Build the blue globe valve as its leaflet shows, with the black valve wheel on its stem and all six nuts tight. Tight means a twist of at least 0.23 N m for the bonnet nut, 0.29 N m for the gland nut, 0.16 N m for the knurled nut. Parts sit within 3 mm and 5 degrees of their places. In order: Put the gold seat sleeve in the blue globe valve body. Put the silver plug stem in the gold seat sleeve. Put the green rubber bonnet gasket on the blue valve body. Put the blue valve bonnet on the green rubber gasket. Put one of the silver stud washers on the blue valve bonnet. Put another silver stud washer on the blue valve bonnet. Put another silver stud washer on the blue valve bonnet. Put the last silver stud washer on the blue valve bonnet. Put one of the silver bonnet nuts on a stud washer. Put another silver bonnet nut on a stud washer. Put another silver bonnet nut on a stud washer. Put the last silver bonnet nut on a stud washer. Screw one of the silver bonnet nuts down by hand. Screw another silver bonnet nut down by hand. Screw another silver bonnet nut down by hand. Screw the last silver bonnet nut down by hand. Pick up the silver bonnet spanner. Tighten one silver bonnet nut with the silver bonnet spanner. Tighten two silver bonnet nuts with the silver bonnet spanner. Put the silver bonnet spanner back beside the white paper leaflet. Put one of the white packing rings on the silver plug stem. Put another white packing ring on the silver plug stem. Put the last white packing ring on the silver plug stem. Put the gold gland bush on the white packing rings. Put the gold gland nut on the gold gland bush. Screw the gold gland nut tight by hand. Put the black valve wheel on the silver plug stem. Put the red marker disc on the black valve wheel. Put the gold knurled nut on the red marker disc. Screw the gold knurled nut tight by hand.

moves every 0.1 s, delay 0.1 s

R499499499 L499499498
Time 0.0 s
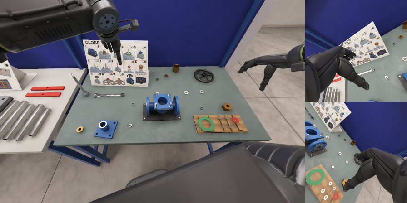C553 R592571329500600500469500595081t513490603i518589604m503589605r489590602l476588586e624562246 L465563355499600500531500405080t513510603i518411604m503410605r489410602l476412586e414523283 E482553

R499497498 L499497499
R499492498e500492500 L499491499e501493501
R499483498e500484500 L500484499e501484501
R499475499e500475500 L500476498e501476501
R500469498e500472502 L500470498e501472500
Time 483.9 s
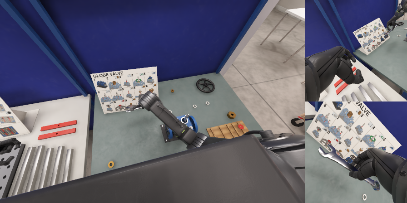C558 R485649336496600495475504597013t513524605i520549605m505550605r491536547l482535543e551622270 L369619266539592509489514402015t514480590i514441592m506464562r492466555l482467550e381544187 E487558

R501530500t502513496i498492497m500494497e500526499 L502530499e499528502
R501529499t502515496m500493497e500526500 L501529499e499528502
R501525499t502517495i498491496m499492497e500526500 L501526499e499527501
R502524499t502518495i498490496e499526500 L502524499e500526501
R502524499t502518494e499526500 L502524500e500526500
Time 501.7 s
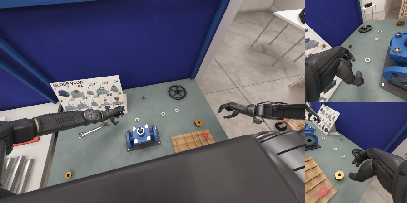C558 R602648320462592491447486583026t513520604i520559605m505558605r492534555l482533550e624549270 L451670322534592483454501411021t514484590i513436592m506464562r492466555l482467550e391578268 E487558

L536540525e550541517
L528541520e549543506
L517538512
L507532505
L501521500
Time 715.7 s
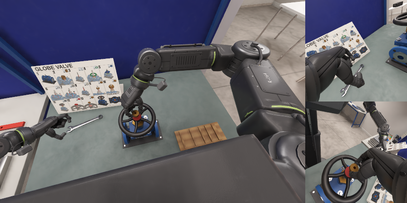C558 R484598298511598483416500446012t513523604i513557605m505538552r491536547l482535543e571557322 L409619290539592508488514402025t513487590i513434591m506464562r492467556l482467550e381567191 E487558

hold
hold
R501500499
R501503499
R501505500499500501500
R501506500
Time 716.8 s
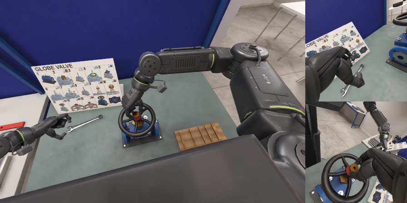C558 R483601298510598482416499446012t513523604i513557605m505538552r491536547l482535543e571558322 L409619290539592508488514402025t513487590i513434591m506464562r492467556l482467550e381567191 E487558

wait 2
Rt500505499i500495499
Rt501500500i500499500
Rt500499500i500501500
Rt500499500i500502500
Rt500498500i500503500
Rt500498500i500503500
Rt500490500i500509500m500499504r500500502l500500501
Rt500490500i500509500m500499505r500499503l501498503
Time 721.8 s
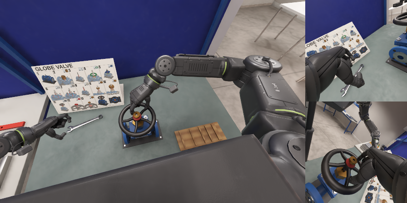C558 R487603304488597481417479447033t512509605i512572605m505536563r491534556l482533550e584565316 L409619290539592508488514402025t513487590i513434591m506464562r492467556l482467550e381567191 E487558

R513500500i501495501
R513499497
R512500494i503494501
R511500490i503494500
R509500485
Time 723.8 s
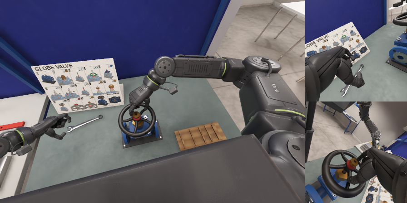C558 R486603303488597481417479447033t512509605i512573605m505536563r491534556l482533550e583565316 L409619290539592508488514402025t513487590i513434591m506464562r492467556l482467550e381567191 E487558

R510500507i500496501
R511500504i500496501
R512500500i501495500
R513500497i502493500
R513500493
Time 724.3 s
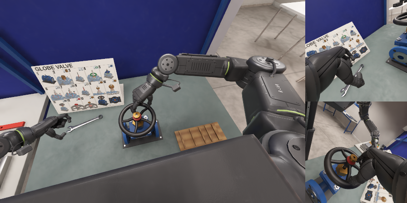C558 R490603306487597481417479448033t512509605i511573605m505536563r491534556l482533550e586565315 L409619290539592508488514402025t513487590i513434591m506464562r492467556l482467550e382567191 E487558

R512500490i503494500
R509500485
R506500484i503500500
R501500485i502504500
R497500488i502506500
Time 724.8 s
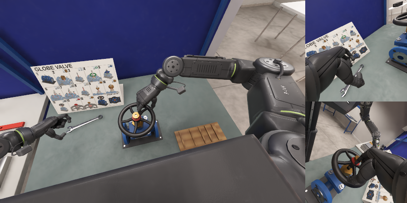C558 R493603302487597481417479448027t512509605i513562605m505536563r491534556l482533550e589564313 L409619289539592508488514402025t513487590i513434591m506464562r492467556l482467550e381567191 E487558

R493500490i501508501
R491500491i500509501
R489500494i500511501
R488500497i499511500
R489500499
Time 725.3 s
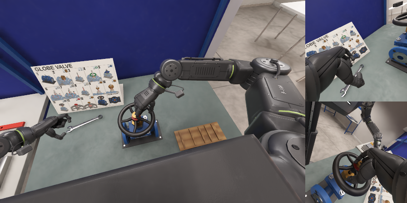C558 R491603299487597481418479447029t512509605i516566606m505536563r491534556l482533550e587565314 L409619290539592508488514402025t513487590i513434591m506464562r492467556l482467550e381567191 E487558

Ri498506499
Ri497499500
Ri498496500
Ri499495500
hold
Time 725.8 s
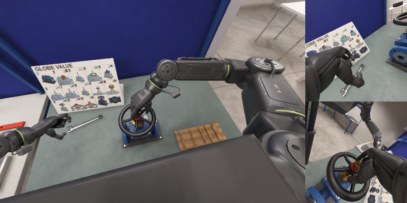C558 R488603299488597481417479447033t512509605i513573605m505536563r491534556l482533550e585565315 L409619290539592508488514402025t513487590i513434591m506464562r492467556l482467550e381567191 E487558

Ri500497500
R501500501i500497500
R498500503i500496500
R496499505
R495499507
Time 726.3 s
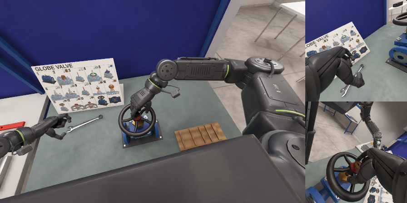C558 R488603299488597481418479447032t512509605i513571605m505536563r491534556l482533550e585565315 L409619290539592508488514402025t513487590i513434591m506464562r492467556l482467550e381567191 E487558

R497500510
R500500511i499496500e498496502
R503500511
R506500510
R509500508i500495500
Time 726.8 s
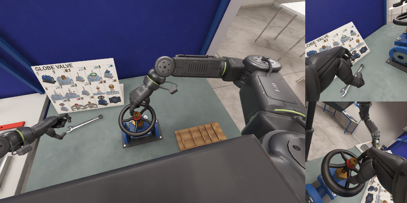C558 R487603303487597481418479447032t512509605i512571605m505536563r491534556l482533550e583565316 L409619290539592508488514402025t513487590i513434591m506464562r492467556l482467550e381567191 E487558

R511500505
R512499502i501496500
R513499499
R513499496
R512500492
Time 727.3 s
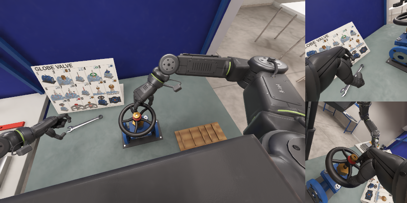C558 R491603305487597481417479448031t512509605i511569605m505536563r491534556l482533550e587564314 L410619290539592508488514402025t513487590i513434591m506464562r492467556l482467550e382567191 E487558

R510500488i503497500
R507500485
R503500485i502504500
R499500487i501506500
R495500489i501508501
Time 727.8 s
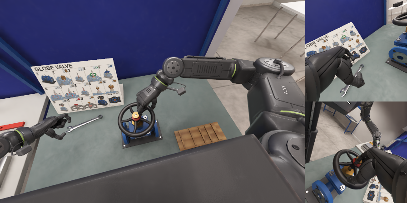C558 R493603301487597481417479448027t512509605i514562605m505536563r491534556l482533550e589564313 L409619290539592508488514402025t513487590i513434591m506464562r492467556l482467550e381567191 E487558

R492500490i500509501
R490500492i499511501
R488500496i499512500
R487500499i499511499
R488499503
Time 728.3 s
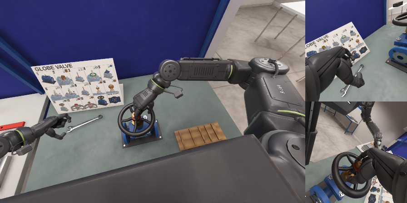C558 R490603299488597481418479447032t512509605i515570606m505536563r491534556l482533550e587565314 L409619290539592508488514402025t513487590i513434591m506464562r492467556l482467550e381567192 E487558

R491499506i498503499
R494499507i498496500
R497500508i499494501
R500500509
R503500510
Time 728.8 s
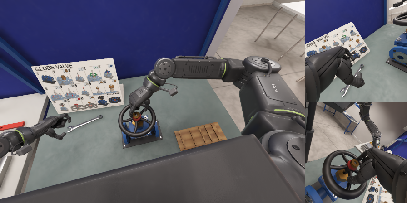C558 R486603302488597481418479447032t512509605i512572605m505536563r491534556l482533550e583565316 L409619290539592508488514402025t513487590i513434591m506464562r492467556l482467550e381567191 E487558

R506500509i500497500
R508500508
R511500505i500496500
R512500502
R513499498i501495500e510496496
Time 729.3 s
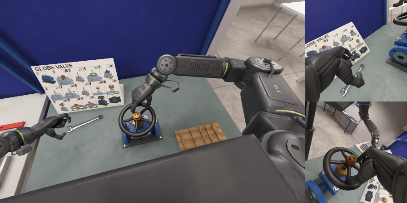C558 R489603305487597481417479448033t512509605i511572605m505536563r491534556l482533550e585566315 L409619290539592508488514402025t513487590i513434591m506464562r492467556l482467550e382567191 E487558

R513499495i502494500e509495496
R512500492i503494500
R511500488
R508500484i503497500
R504499484i503502500
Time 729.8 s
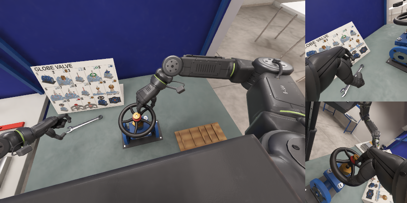C558 R493603303487597481417479448028t512509605i512563605m505536563r491534556l482533550e589564312 L409619289539592508488514402025t513487590i513434591m506464562r492467556l482467550e381567190 E487558

R498500486i502505500
R495500489i501507501
R492500492i500507501
R491500494i500509501
R489500496i499509500
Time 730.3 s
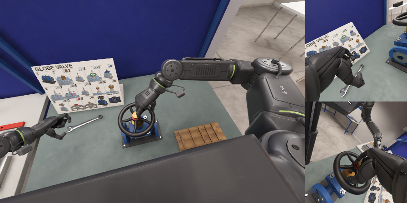C558 R492603299488597481418479447028t512509605i515564606m505536563r491534556l482533550e588565313 L409619290539592508488514402025t513487590i513434591m506464562r492467556l482467550e381567191 E487558

R488500499i499508500
R488500502i498507499
R490499506
R494499508i497499500
R497499509i498496500
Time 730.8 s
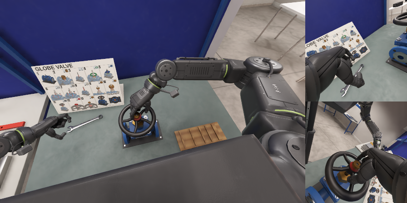C558 R487604300488597481418479447033t512509605i514574605m505536563r491534556l482533550e584565315 L409619290539592508488514402025t513487590i513434591m506464562r492467556l482467550e381567191 E487558

R500500509i499496500
R503500509
R506500509i500497500
R508500508i501497500
R511500505i501496500
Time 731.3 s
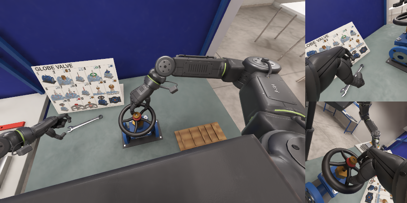C558 R487604304488597481417479448032t512509605i512572605m505536563r491534556l482533550e584566316 L409619290539592508488514402025t513487590i513434591m506464562r492467556l482467550e381567191 E487558

R512500502
R513499499i501495501
R513499495i502494501
R512500492
R511500488i503494500
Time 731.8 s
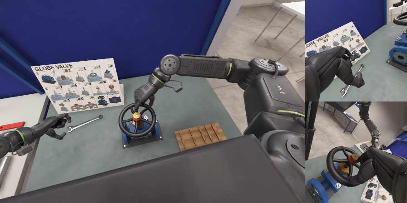C558 R491603305487597481417479448032t512509605i510571605m505536563r491534556l482533550e588565313 L410619290539592508488514402025t513487590i513434591m506464562r492467556l482467550e382567190 E487558

R508500483i504496500
R504500483e502496500
R499500486i502505500e499496502
R495500489i501507500e496498503
R492500492i500508500
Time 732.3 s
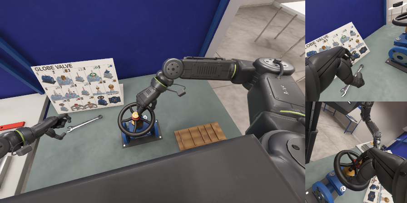C558 R493603301487597481417479448027t512509605i515562605m505536563r491534556l482533550e589564313 L409619290539592508488514402025t513487590i513434591m506464562r492467556l482467550e381567191 E487558

R490500493i500509501
R489500496i498511501
R488500499i498510500
R488500503i497508499
R489499505i498504499
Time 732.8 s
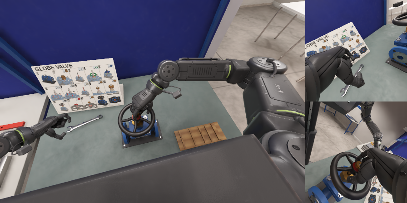C558 R489604299488597481418479447033t512509605i514573606m505536563r491534556l482533550e586565315 L409619290539592508488514402025t513487590i513434591m506464562r492467556l482467550e381567192 E487558

R489496499i498498500
R489494494i499496500
R492494492i500496500
hold
hold
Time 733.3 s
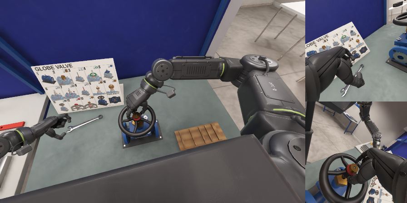C558 R484602298488597481417479447032t512509605i512571605m505536563r491534556l482533550e581565317 L409619290539592508488514402025t513487590i513434591m506464562r492467556l482467550e381567191 E487558

Ri500499500
R501500499
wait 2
R507502503
R512505507
R510504510
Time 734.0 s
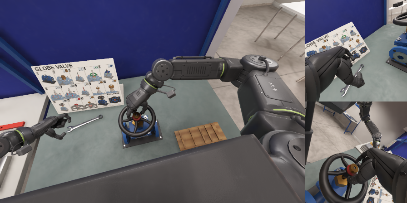C558 R485602299488597481417479447031t512509605i513570605m505536563r491534556l482533550e581565317 L409619290539592508488514402025t513487590i513434591m506464562r492467556l482467550e381567191 E487558

R505502511
R502500511
R503500511
R506500509
R508500508i500496500
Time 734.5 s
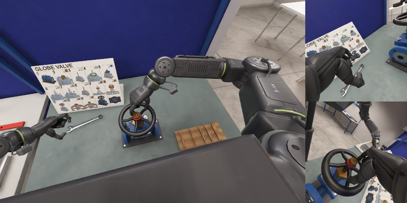C558 R487604304488597481418479447033t512509605i512572605m505536563r491534556l482533550e583566316 L409619290539592508488514402025t513487590i513434591m506464562r492467556l482467550e381567191 E487558

R511499505
R512499502
R513500498i501495501
R513500495i502495501
R512500492i503495501
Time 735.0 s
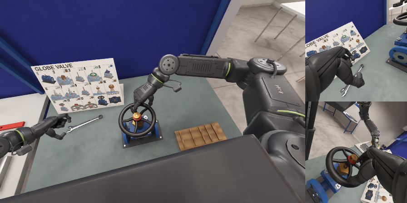C558 R491603305487597481417479448032t512509605i510571605m505536563r491534556l482533550e587565314 L410619290539592508488514402025t513487590i513434591m506464562r492467556l482467550e382567191 E487558

R511500488i504494500
R508500483
R504499483e502496500
R499500486i502505500e498496502
R495500490i500505500e495498503
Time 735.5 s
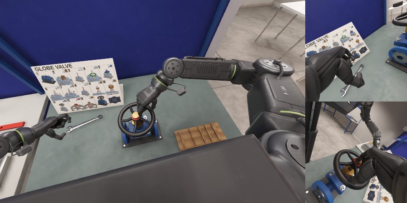C558 R493603301487597481417479448028t512509605i514563605m505536563r491534556l482533550e589565313 L409618290539592508488514402025t513487590i513434591m506464562r492467556l482467550e381567191 E487558

R492500492i500507500
R490500493i499510501
R489500496i499509500
R488500499i498510500
R487500502i497512500
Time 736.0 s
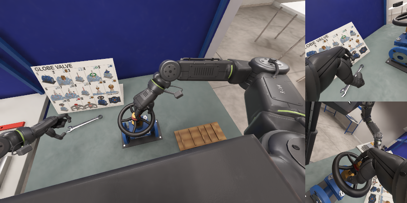C558 R490604299488597481418479447028t512509605i516562605m505536563r491534556l482533550e586565314 L409619290539592508488514402025t513487590i513434591m506464562r492467556l482467550e380567191 E487558

R487500505i496515500
R487500509i495517500
R489501513i494518499
R491501515i493517498
R498501513i496504498
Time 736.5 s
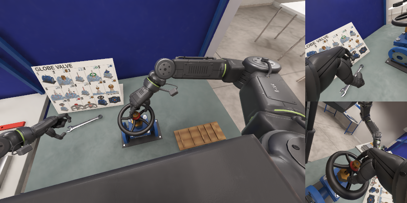C558 R486604302487597481418479447035t512509605i512578605m505536563r491534556l482533550e583566317 L409619290539592508488514402025t513487590i513434591m506464562r492467556l482467550e381567192 E487558

R506499509i500494501
R511498506i502491501
R512499503i502492501
R511500502i501495500
R511500500i502493501
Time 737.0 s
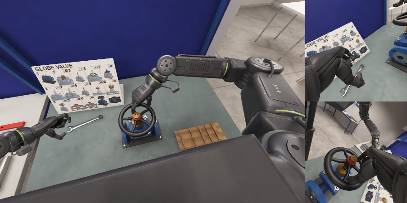C558 R489604305487597481417479448035t512509605i511577605m505536563r491534556l482533550e584566316 L409619290539592508488514402025t513487590i513434591m506464562r492467556l482467550e381567191 E487558

R513500497i503489501
R514500494i503486501
R514500490i505483501
R512499487i505479501
R510499484i506475501
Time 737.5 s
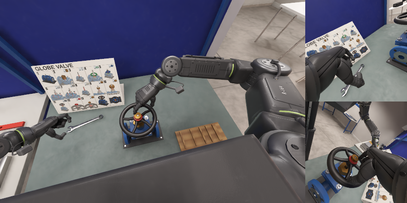C558 R493604304487597482416479449038t512509605i509584603m505536563r491534556l482533550e590565312 L410619289539592508488514402025t513487590i513434591m506464562r492467556l482467550e383567190 E487558

R508499481i506472500
R506500480i507470500
R503500480i507468499
R501501482i507466498
R498501491i506465497e488500507
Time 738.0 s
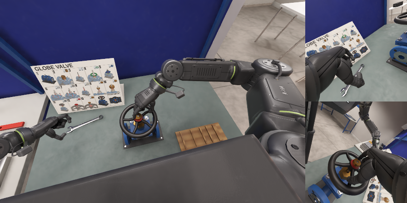C558 R492603298487597481416479450035t512509605i513577605m505536563r491534556l482533550e591565312 L411619289539592508488514402025t513487590i513434591m506464562r492467556l482467550e383567190 E487558

R493501502i502477495
R488501507i499505502
R487500506i497519504
R486497500i496526505
R482495496i496532504
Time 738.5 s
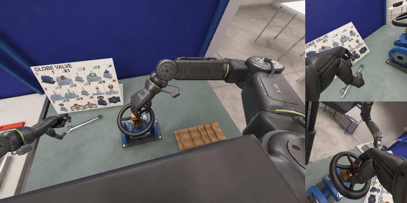C558 R487603299488597481418479447019t512509605i517545601m505536563r491534556l482533550e583565316 L409618290539592508488514402025t513487590i513434591m506464562r492467556l482467550e380567192 E487558

R481495496i495537503
R483497499i494540501
Ri494519497
Ri499495501
Ri502487502
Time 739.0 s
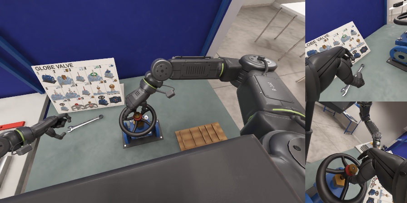C558 R484602298488597481417480447038t512509605i510584603m505536563r491534556l482533550e582565317 L410619290539592508488514402025t513487590i513434591m506464562r492467556l482467550e383567191 E487558

Ri502488502
hold
hold
R499500499501493499500t500502500i500496500 L510499497507502498500t500496500i500504500e509512491
R500499499503487497500t500503500 L522497494513504496500e521528481
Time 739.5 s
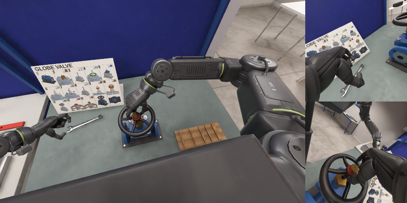C558 R484602298488597481418479447031t512509605i512570606m505536563r491534556l482533550e581565317 L409619290539592509488514402025t513487590i513434591m506464562r492467556l482467550e381567191 E487558

R500499498504482496500t500504500i500496500 L531495492518506495500e532542475
R500499498504481496500t501504500i501495500 L534494492520506494500t501500500m500499499r500500499e539547477
R500499499504481496500t500504500 L534494493521507494500t500502500m500499500r500499500e541545480
R500499499504481495500i501496499 L533495494521507494500i500501500e541540484
R500500499504481495500t501508499i501491499m500500498r500500498l500500498e474487509 L533495494521507494500t500498500i501504499m500500499r500500499l500500499
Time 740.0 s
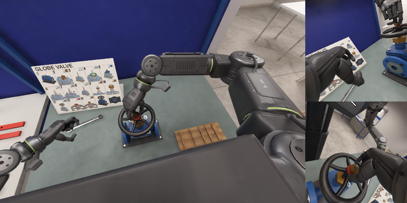C558 R484602298498599484434487426022t513515605i513563606m505536563r491534556l482533550e573564321 L423617288548583529482542411021t513485590i514438591m506463562r492466555l482467550e394583182 E487558

R499500499504481495500t500501500i499500500m499500500r501500500l500500501e474482509 L533496493520507493500t500500501i500501500m500501500r499500500l500501500
R499499498504482496500r500500501l500500501e475479508 L534496493520507493500t500497500i500503500m500500499r500500499l500500499
R500499498504481496500i499504500m500500501r500500501l500500501e474477507 L534495493521506494500t500499500i499498501m500500501r500500501l500500501
R500499498504481495500e473475506 L534495493521506494500
R500499499504482495500e474478504 L533496493521507494500i500498500
